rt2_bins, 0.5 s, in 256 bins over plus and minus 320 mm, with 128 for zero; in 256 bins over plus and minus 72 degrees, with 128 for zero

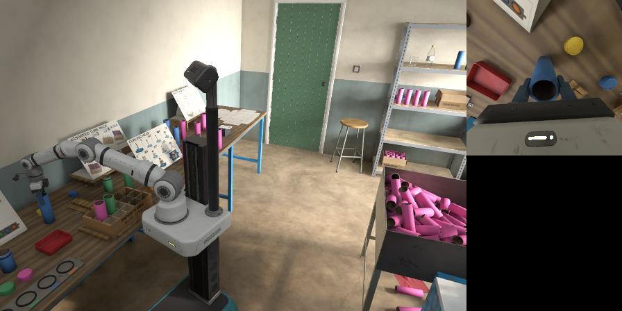R 352 -674 147, 0 0 -100, -54 -84 0, 53. Base. Camera 837 917 1057, -73 -53 -43, -59 81 1

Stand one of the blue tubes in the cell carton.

0 128 128 150 128 128 128 137 128 128 128
